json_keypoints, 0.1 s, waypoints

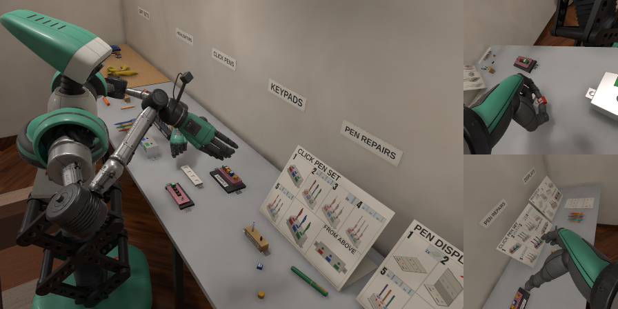R 477 -291 408, 66 46 -59, 43 -88 -20, 96, tips 15 -12 123, 21 106 124, 4 106 125, -13 107 122, -28 104 102. L 410 187 42, -1 0 -100, 28 96 0, 5, tips 18 -31 107, 18 -60 108, 7 -44 66, -10 -40 58, -21 -40 53. Base. Camera 223 -1138 919, 27 79 -54, 95 -29 6
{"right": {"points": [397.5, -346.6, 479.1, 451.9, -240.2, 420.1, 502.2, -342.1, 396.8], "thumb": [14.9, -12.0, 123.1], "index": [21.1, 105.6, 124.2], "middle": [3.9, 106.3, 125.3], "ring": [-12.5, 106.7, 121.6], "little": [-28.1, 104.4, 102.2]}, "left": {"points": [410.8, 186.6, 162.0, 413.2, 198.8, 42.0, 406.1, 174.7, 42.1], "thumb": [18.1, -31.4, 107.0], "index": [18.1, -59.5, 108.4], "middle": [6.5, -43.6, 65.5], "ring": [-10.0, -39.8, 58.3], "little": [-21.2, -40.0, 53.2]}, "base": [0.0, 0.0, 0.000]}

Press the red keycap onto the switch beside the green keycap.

{"right": {"points": [397.5, -347.1, 478.8, 452.0, -240.7, 420.0, 502.3, -342.5, 396.5]}, "left": {"points": [406.8, 160.4, 170.7, 405.4, 170.3, 50.7, 405.1, 150.3, 50.7], "thumb": [18.1, -35.4, 104.2], "index": [19.1, -53.2, 105.2], "middle": [6.5, -43.6, 64.0], "ring": [-9.9, -40.0, 58.5], "little": [-20.7, -40.1, 52.6]}, "base": [0.1, -0.1, 0.000]}
